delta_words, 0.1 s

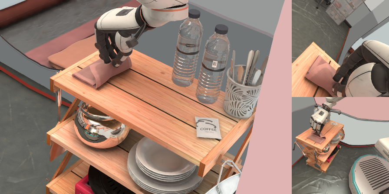R -21 707 1105, 0 98 22, -81 -13 57, 0, tips 22 56 175, 30 79 178, 6 76 176, -18 74 173, -39 77 155. Camera 1273, 6 60 80, 100 -10 0

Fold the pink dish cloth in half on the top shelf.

R right 19 down 8 near 15 tipaway 2 ccw 1 close 1t501509497i499493498m500500500r500500500l500500500
